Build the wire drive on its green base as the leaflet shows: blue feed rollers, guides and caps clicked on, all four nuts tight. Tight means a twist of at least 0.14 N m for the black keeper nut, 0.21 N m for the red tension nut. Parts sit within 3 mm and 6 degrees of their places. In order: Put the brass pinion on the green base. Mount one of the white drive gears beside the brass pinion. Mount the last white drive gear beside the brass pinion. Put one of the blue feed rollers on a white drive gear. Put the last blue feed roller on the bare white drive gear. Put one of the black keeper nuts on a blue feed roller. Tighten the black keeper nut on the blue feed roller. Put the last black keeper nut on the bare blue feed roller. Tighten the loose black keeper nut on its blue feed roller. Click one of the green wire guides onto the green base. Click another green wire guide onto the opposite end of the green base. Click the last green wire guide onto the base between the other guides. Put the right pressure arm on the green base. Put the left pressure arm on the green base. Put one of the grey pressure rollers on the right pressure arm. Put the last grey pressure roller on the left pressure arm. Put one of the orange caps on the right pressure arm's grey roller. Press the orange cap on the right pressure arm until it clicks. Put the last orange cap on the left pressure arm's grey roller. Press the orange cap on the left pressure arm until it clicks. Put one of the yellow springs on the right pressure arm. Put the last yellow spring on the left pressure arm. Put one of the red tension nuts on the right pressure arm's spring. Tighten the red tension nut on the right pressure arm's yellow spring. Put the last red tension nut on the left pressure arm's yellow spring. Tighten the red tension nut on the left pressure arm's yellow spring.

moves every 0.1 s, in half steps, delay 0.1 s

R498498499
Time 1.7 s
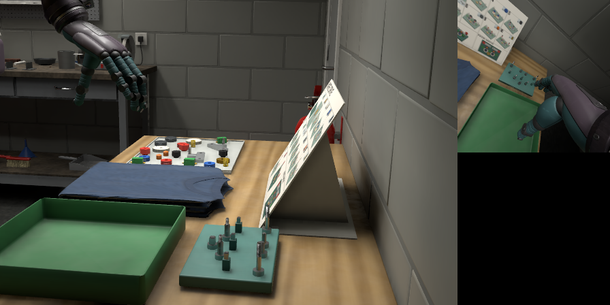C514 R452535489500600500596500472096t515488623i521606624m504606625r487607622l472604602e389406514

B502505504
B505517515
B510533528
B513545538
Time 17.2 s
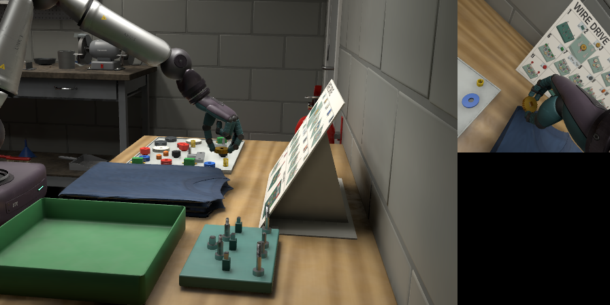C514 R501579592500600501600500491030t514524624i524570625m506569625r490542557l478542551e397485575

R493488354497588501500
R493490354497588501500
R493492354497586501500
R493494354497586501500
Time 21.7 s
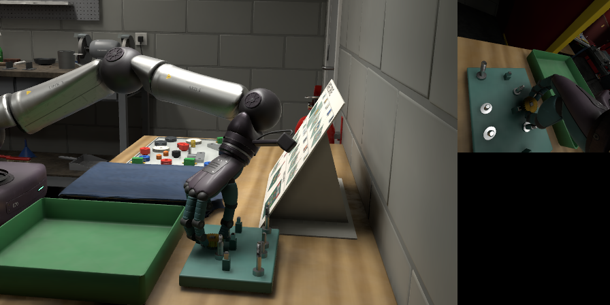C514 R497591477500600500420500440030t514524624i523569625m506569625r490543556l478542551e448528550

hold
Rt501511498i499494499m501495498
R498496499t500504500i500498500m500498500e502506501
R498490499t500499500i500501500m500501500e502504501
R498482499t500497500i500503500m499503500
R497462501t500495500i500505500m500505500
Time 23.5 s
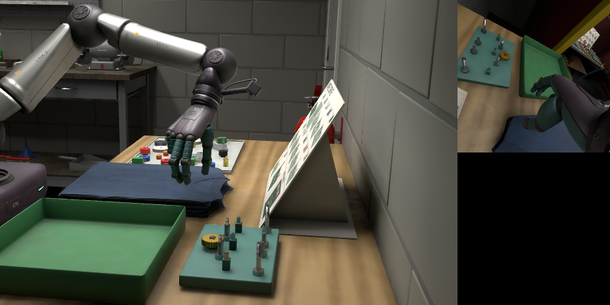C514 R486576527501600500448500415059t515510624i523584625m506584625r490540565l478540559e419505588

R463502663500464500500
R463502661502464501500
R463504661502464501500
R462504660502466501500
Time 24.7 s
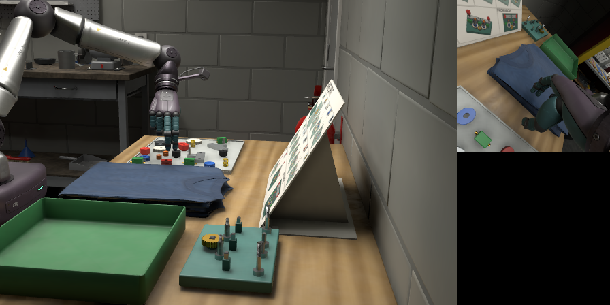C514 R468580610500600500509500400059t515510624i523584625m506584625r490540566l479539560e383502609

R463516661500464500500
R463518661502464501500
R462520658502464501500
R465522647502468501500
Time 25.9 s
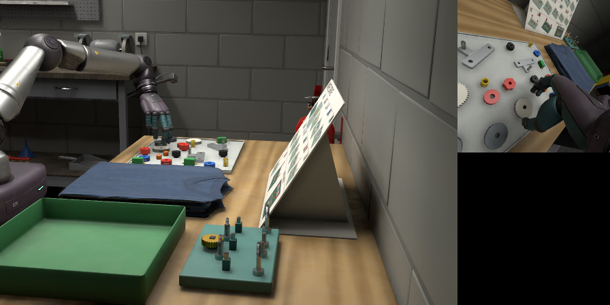C514 R454590670500600500551500414059t515510624i523584625m506584625r490540566l479539560e382524625

hold
hold
R500510500
R500520500
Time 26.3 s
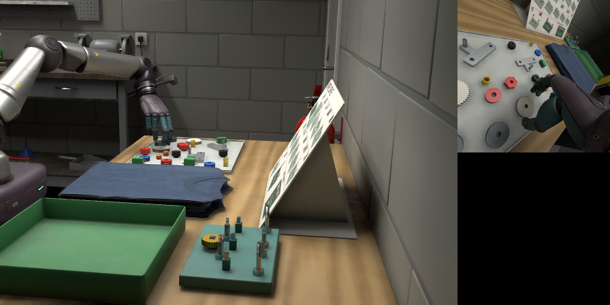C514 R454591670500600500551500414059t515510624i523584625m506584625r490540566l479539560e382525625

R500528500e499520508
R499526497e496518509
R497520497
R497514497
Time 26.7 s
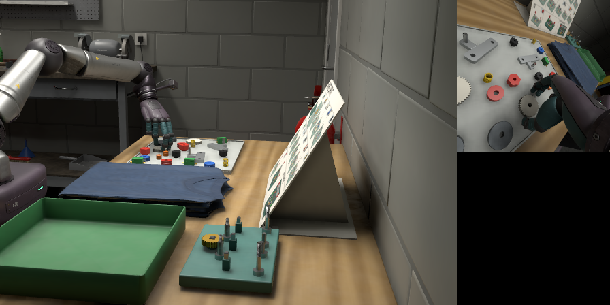C514 R454595671500600500551500414059t515510624i523584625m506584625r490540566l479539560e382527626

R499508497
hold
hold
Rm501500500
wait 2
Rt500505500i500495500m500495500
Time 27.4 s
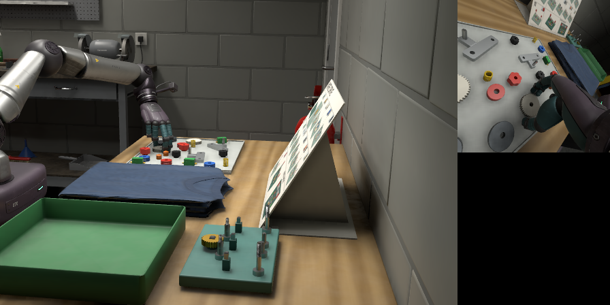C514 R454597670500600500551500414059t515510624i523584625m506583625r490540566l479539560e381528626

hold
Rt500505500i500495500m500495500
Rt500504500i500495500m500495500
Rt500504500i500495500m500495500
Rt500504500i500495500m500495500
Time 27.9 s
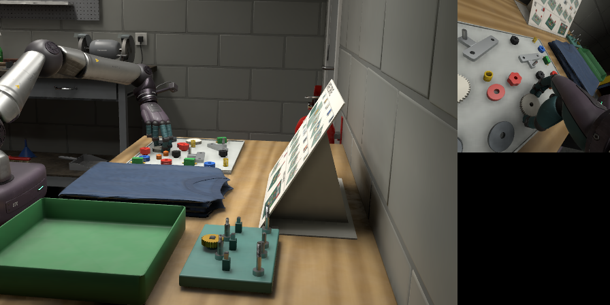C514 R454597670500600500551500414048t515515624i523578625m506578625r490540566l479539560e381528626

Rt500502500i500499500m500499500
Rt501508499i500498499m500497499r500500498l500500498
R498500499t501514498i500495499m500495498r500500497l500500497
Rt501515498i499494499m500494498
R499494497t501515497i499492499m500492498r500500497l501500497
R499486497r500500497
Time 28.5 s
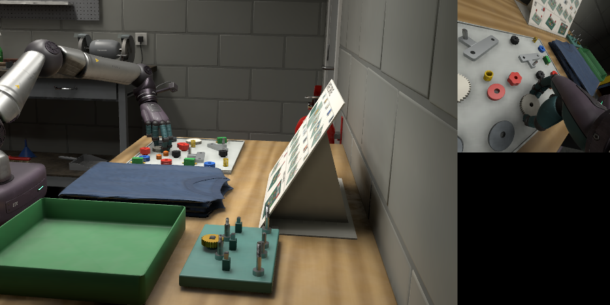C514 R454597671500600500551500414045t515516624i524576625m507576625r491540564l479539557e381528626

R502472486t501515498l501501498
R507462470500498500500r499500497l500500498
R513456442500496500500
R520456415500494500500r500500497l500500498
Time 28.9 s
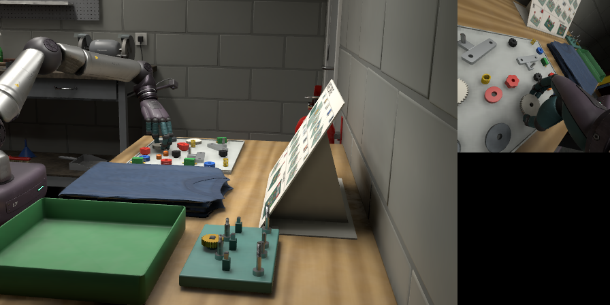C514 R455594669500600500551500414044t515516624i524575625m507576625r491540561l479540555e381525625

R528458388500494500500
R534462364500492500500
R537464348500492500500r500501498l500501499
R538468340500490500500
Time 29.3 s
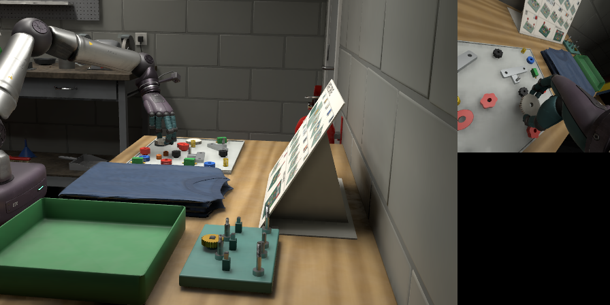C514 R459587652500600500554500416044t515516624i524575625m507576625r491540558l479539553e376512618

R540472336500490500500
R540478336500490500500r499501499l500501499
R540480336498490499500
R539482338498490499500
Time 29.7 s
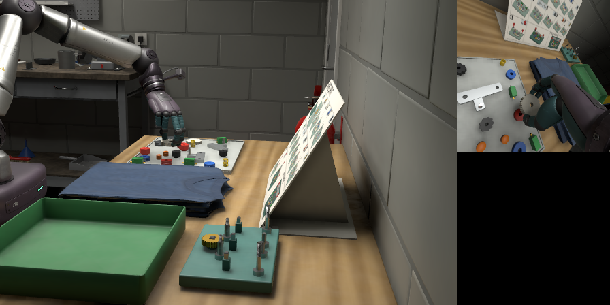C514 R466582625500600501559501420044t515516624i524575625m507576625r490541557l479541552e375498606

R539482338499490497500r500502499
R540484336501490498500
R540486336500490500500
R540488336498490499500
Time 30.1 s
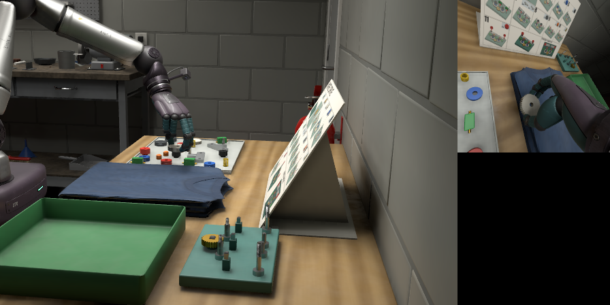C514 R474579598500600501564501423044t515516624i524575625m507576625r490543556l478541551e377490595

R540490336498492499500
R540490336498492499500
R540490336500490500500
R540492336501490498500
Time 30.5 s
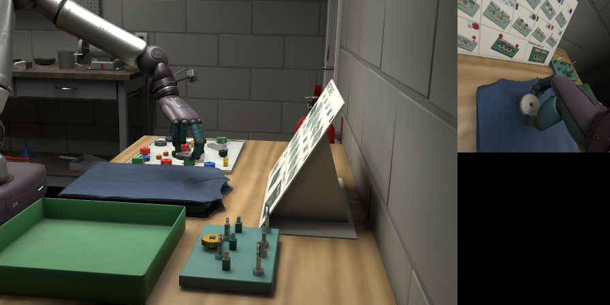C514 R481578571500600500568500427044t515516624i524575625m507576625r490543556l478541551e382485584

R540492336501490498500
R540494336499490497500
R540494336498490499500
R540496336499490497500
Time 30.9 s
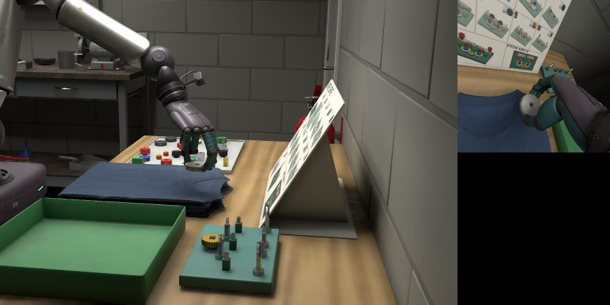C514 R489577543499600501573501431044t515516624i524575625m507576625r490543556l478541551e390482574

R540498336501490498500
R539502333501490498500
R538504340500492500500
R535506353498492499500
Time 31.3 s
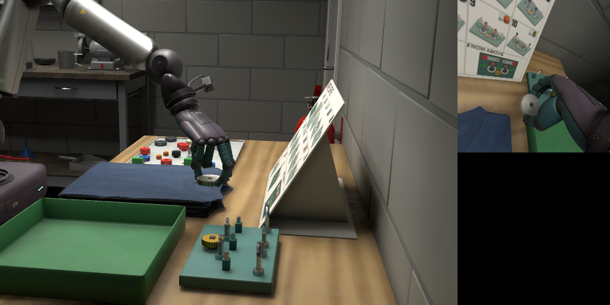C514 R496577516499600501577501436044t515516624i524575625m507576625r490543556l478541551e401483561

R530508373499492497500
R522512396
R515516421501496498500
R510518448
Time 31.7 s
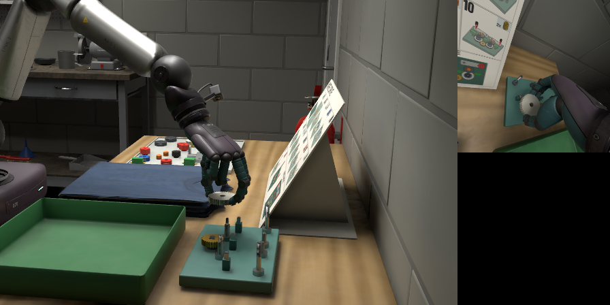C514 R502578493500600500580501439044t515516624i524575625m507576625r490543556l478541551e410486547

R507518470
R504514486
R500508496
hold
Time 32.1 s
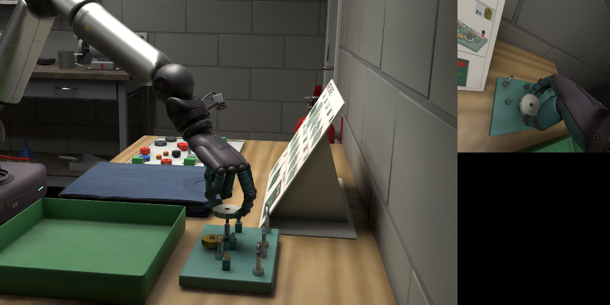C514 R504582486500600501580501440044t515516624i524575625m507576625r490543556l478541551e414488542

hold
hold
R498500499
R498504499
R498510499
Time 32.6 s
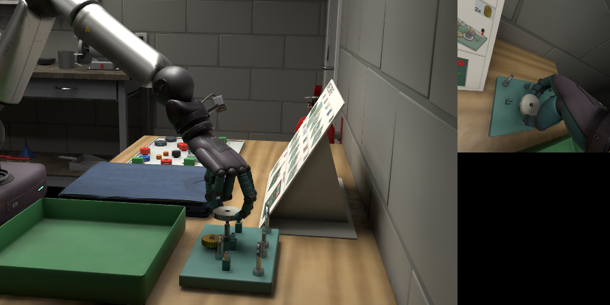C514 R504582486500600500580500440044t515516624i524575625m507576625r490543556l478541551e414489542

R498514499
R498514499
R498514499
R497510501
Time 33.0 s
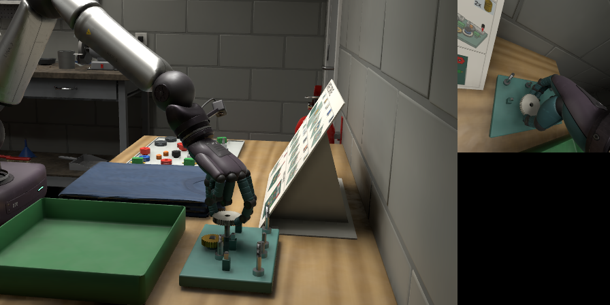C514 R504585486500600500580500440044t515516624i524575625m507576625r490543556l478541551e415489542

R497508501t500515497m500493499l500501500
R497508501
R498510499
hold
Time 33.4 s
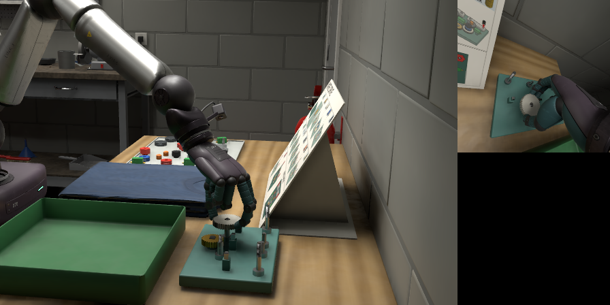C514 R504586486500600500580500440044t515517624i524575625m507576625r490543556l478542551e415490541

hold
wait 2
R498504499
R498512499
R498518499
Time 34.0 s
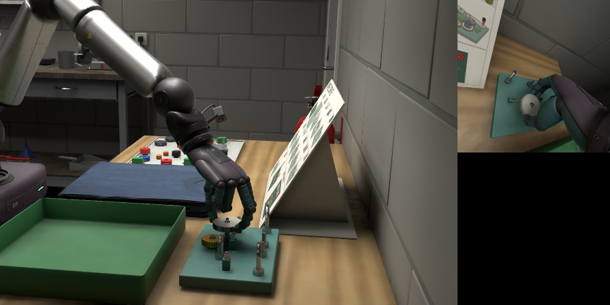C514 R504587486500600500580500440044t514517624i524575625m507576625r490543556l478542551e416490541

R498522499
R498518499
R498512499
R498506499
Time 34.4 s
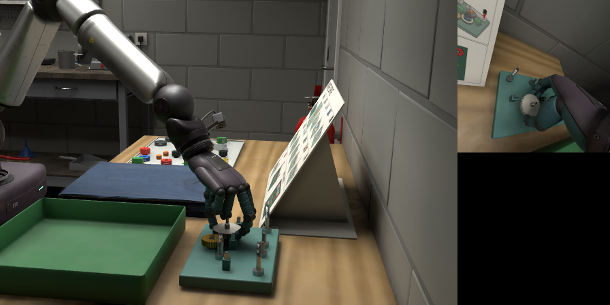C514 R504591486500600501580500440044t514516624i524575625m507576625r490543556l478542551e417491541

hold
hold
Rt501511499i500495500m499494499
R498496499t500504500i500498500m500498500
R498492499t500499500i500501500m500501500
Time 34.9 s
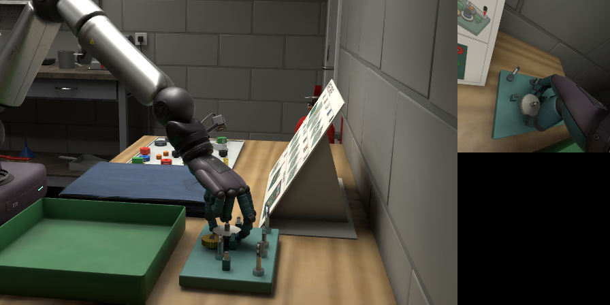C514 R504591486500600500580500440044t514516624i524575625m507576625r490543556l478542551e418491540

R498484504t500497500i500503500m500503500
R497472516t500495500i500505500m500505500
R495462535498498499500t500494500i500507500m500508500r500498504l501498503
R491462564500494500500t500496500m500505500l500499503
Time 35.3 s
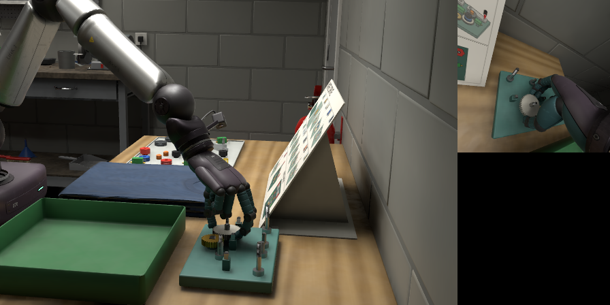C514 R504589487500600500580500440050t514513624i524578625m506579626r490543556l478542551e417491541

R488464591500492500500r500498507l500499504
R484470620500490500500r500500504l500499502
R483474641500488500500t501500500r500500503l501498504
R481480656500486500500r500500502
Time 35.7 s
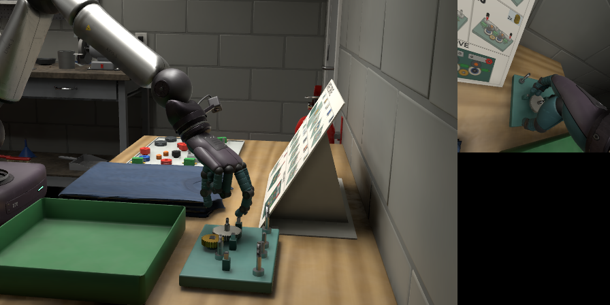C514 R502583500500600500582500443059t514509624i524584625m507584626r490541562l478541555e410486549

R479484659500486500500r500500502l501499504
R479488661500484500500r500500502l500500502
R478490663500484500500r500500502
R480492664502486501500
